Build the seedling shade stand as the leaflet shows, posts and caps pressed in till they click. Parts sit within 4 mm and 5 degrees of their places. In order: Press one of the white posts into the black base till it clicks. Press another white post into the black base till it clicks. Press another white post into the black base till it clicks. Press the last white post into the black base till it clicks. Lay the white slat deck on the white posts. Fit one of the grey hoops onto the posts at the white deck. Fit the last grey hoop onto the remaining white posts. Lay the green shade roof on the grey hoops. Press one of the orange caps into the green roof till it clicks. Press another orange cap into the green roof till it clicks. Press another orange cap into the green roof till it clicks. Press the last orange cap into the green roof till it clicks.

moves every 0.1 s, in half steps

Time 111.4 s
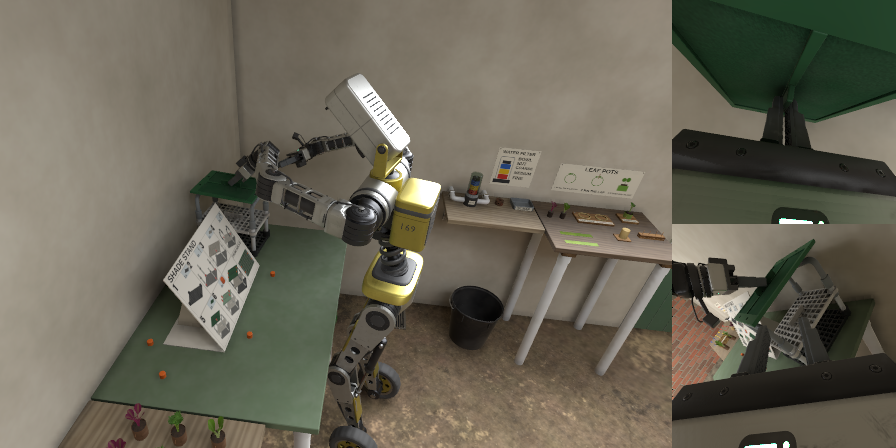C534 R448708661426516435448547571036e552672676 L408707617431571516478501403005e457663537

L502518499
L502512499
L500506500
hold
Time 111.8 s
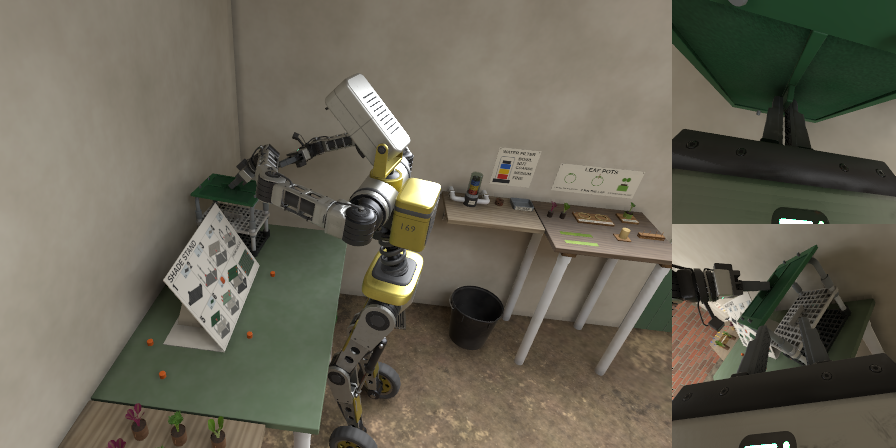C534 R448708661426516435448547571036e552672676 L408710617431571516478500403005e457664537

L500504500500500500500
hold
L500504500500500500527
hold
hold
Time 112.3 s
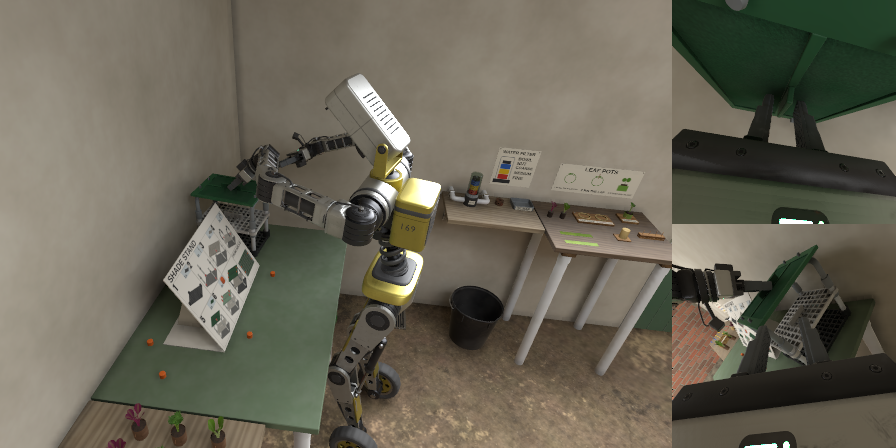C534 R448708661426516435448547571036e552672676 L408710617431571516478500403032e457665537

hold
L502496499500500500506
L517480494502498499500e496480493
L535460485504494498500
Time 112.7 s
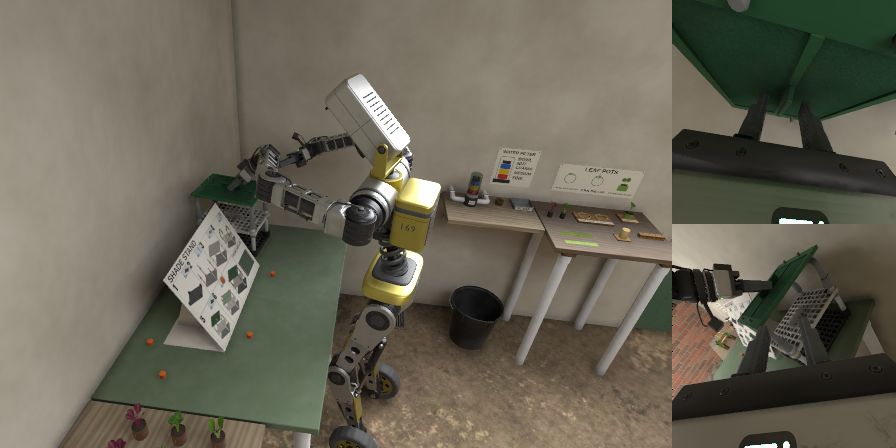C534 R448708661426516435448547571036e552672676 L410709616431571516478501402038e457663536

L544440462510484497500
L543432438516474492500
L535434419519470488500
L528442410516472487500
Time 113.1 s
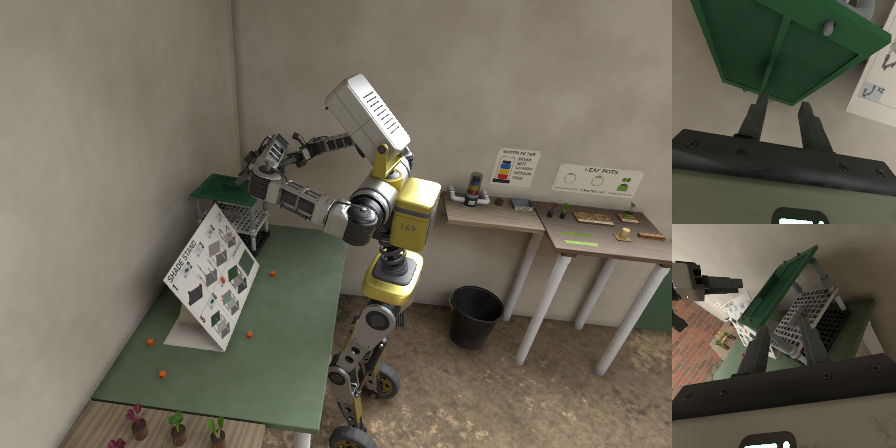C534 R448708661426516435448547571036e552672676 L419696605433573512494511401038e453655526

L522450402516474487500
L516456398515476486500e484476410
L509462394513478487500e489480407
L506466392511478486500
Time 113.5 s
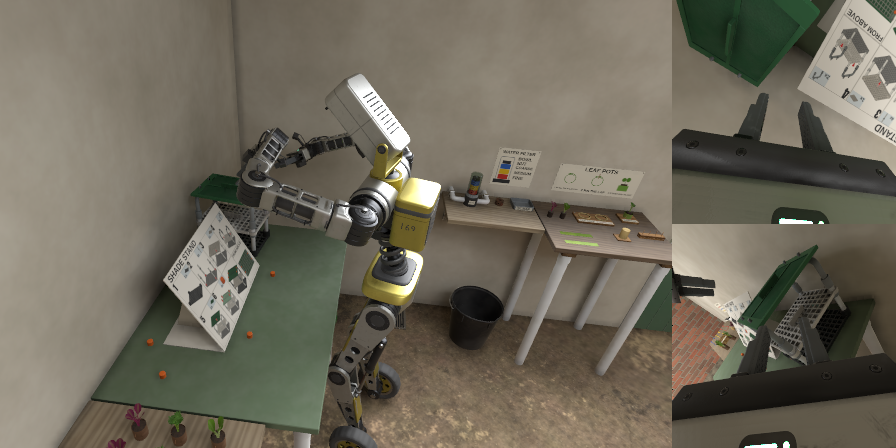C534 R448708661426516435448547571036e552672676 L422686583437577510512522403038e449650507

L503472391511480486500
L500474390512480485500
L498478389511480486500
L496482390511482486500
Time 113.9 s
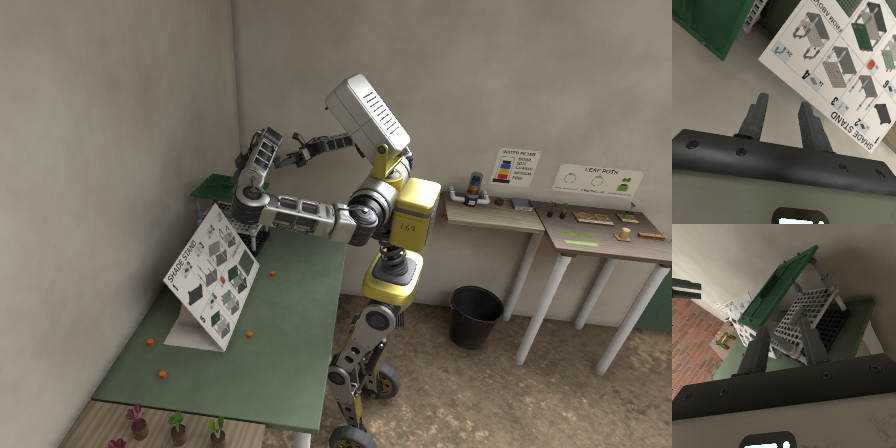C534 R448708661426516435448547571036e552672676 L423680560444583508529528408038e450651485

L493486389510482484500
L493488389508480485500e531510406
L491492388509478487500e536512412
L489496389509478487500e541514417
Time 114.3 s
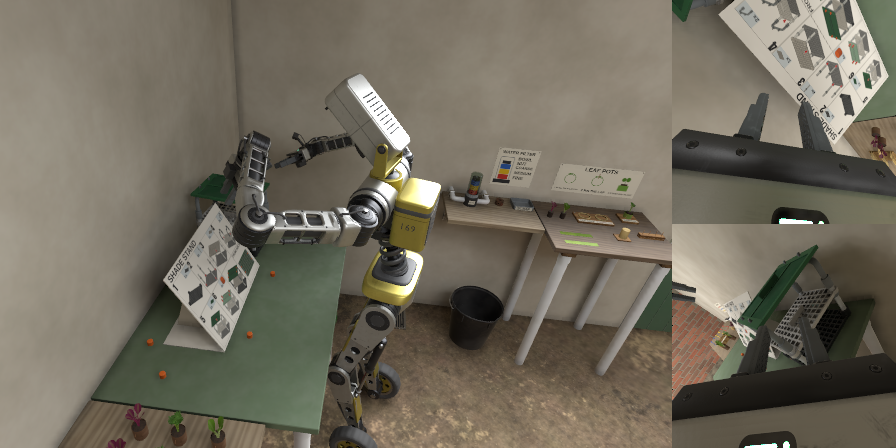C534 R448708661426516435448547571036e552672676 L421677536452588507544531416038e456654465

L487500390508478485500
L485502391507478487500
L483508390507474487500
L483514390507472487500
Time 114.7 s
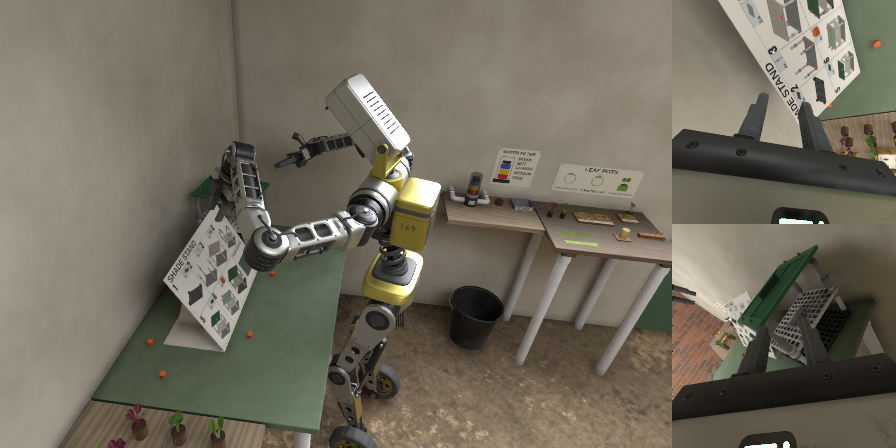C534 R448708661426516435448547571036e552672676 L418678513460592505561531427038e466658450

L479520392507470487500
L478526395507468487500
L475534398508464489500
L473542402509462491500
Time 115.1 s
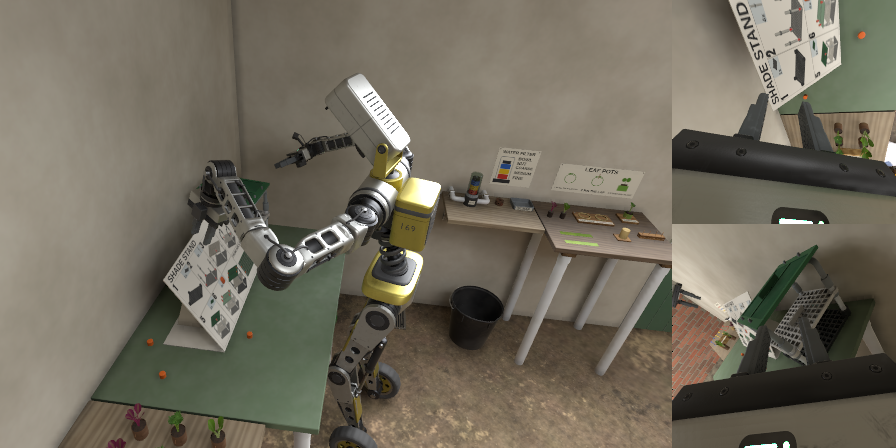C534 R448708661426516435448547571036e552672676 L414684490468595503579529446038e475663440

L471550407509458491500
L469558412510454493500
L467570421509450495500
L465578430509448495500
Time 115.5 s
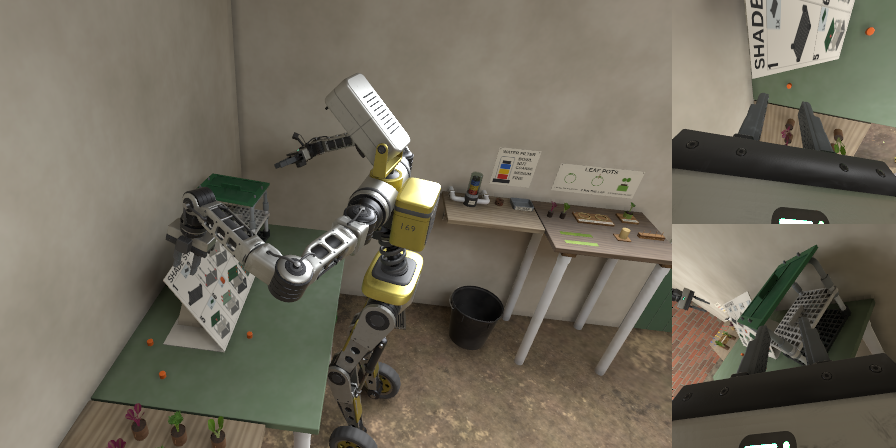C534 R448708661426516435448547571036e552672676 L407696471473596500594526477038e481666436

L466586441512446496500
L466592450513444498500
L466596459513444500500
L468598467516444501500
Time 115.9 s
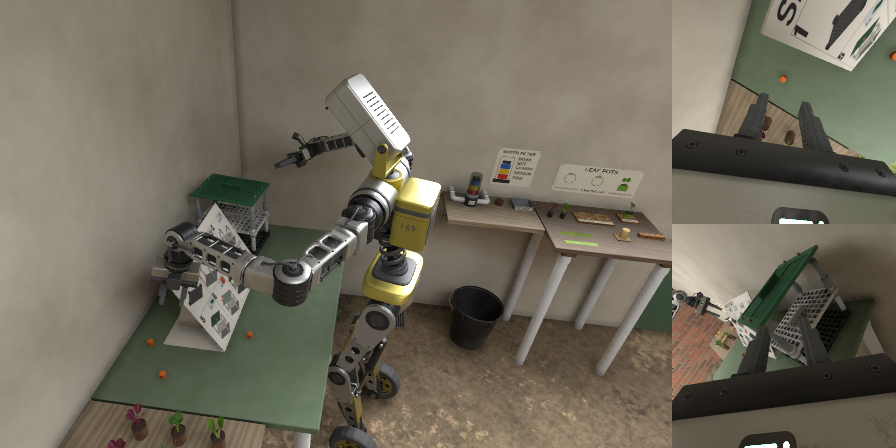C534 R448708661426516435448547571036e552672676 L400716460476597498595524519038e480669436

L471602474519444502500
L473604478519444502500e481512512
L474604480520444499500e478516518
L475604481522442500500e469520522
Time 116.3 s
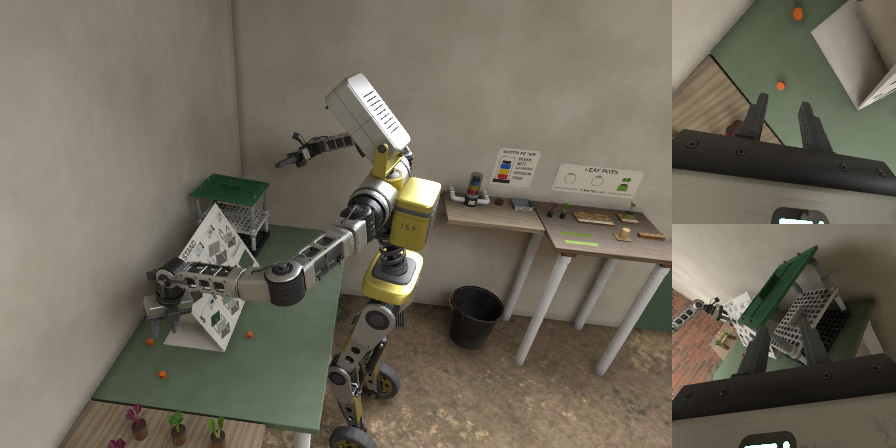C534 R448708661426516435448547571036e552671676 L394738454476597502578519560038e476672439

L478606480524442499500
L482600478525446496500
L490584480522456495500
L494560488516466496500
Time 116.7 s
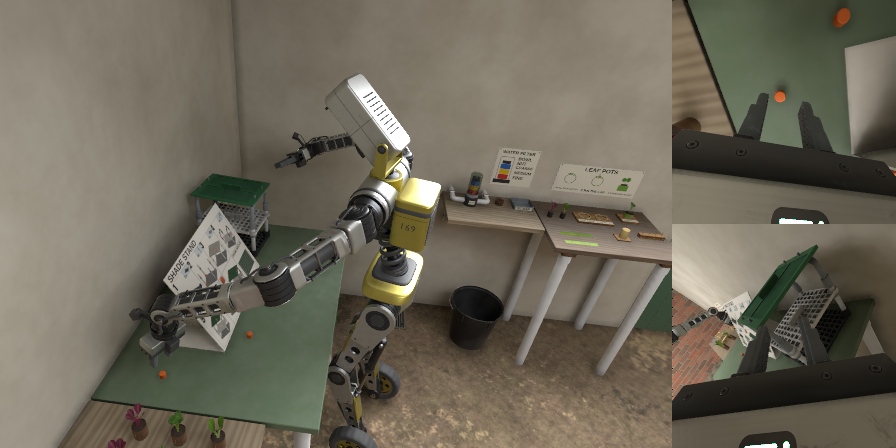C534 R448708661426517435448547571036e552672676 L390759450477597509549504587038e470680445

L498530492508482498500
hold
hold
hold
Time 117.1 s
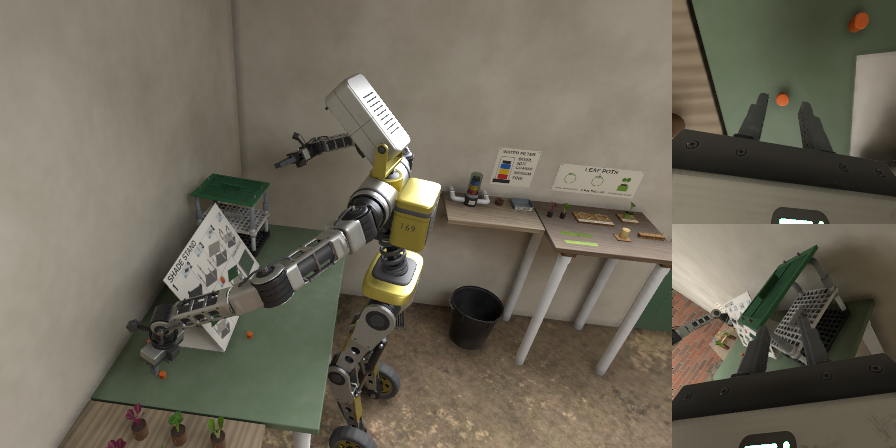C534 R448708661426516435448547571036e552672676 L390763449476597511542500591038e469682447

L498522501
L498542501
L500546500
L502534499
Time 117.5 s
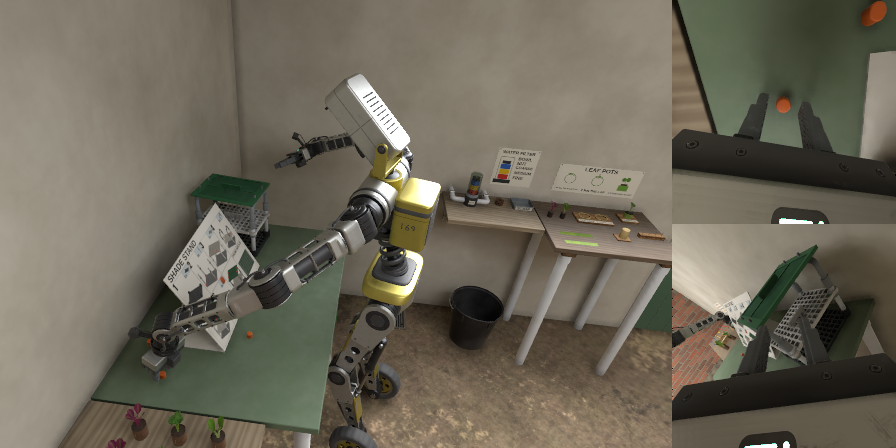C534 R448708661426517435448547571036e552672676 L390771449477597511542500591038e467686450

L500518500
hold
hold
L500500500500500500462
hold
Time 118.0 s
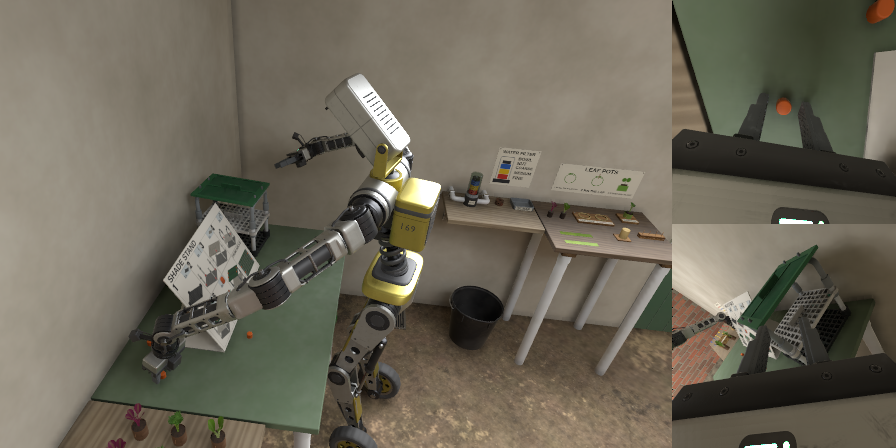C534 R448708661426516435448547571036e552672676 L389772449476597511542500591038e467687451

hold
hold
hold
hold
L502474504
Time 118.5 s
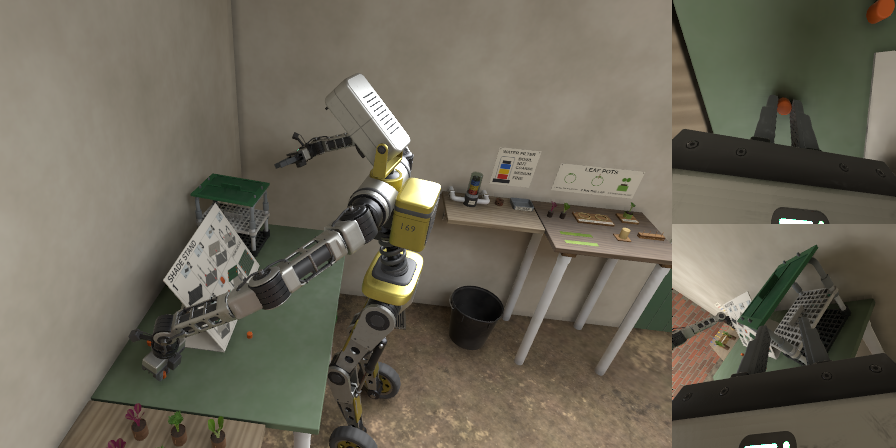C534 R448708661426516435448547571036e552672676 L389772449477597511542500591017e467687451

L504444507500502500500
L506416512500504500500
L510402520499508498500
L513394525497512499500
